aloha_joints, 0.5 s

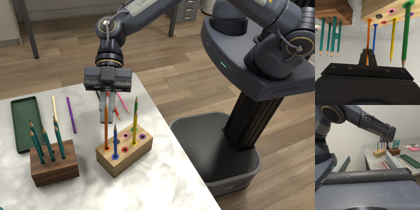R joints 23 34 1 107 62 81 34, 437 -127 256, 8 99 -7, 100 -8 2, 110. L joints -36 81 -65 65 -21 53 101, 652 296 165, 22 84 -49, -97 24 -1, 6. Torso joints 539. Camera 711 698 628, -29 -64 -71, -94 31 11
[-0.636, 1.416, -1.134, 1.129, -0.366, 0.922, 1.771, 0.05, 0.400, 0.600, 0.022, 1.874, 1.080, 1.405, 0.597, 1.00, 0.539]

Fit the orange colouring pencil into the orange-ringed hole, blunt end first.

[-0.630, 1.414, -1.128, 1.128, -0.365, 0.918, 1.760, 0.00, 0.400, 0.599, 0.022, 1.873, 1.080, 1.405, 0.598, 1.00, 0.539]
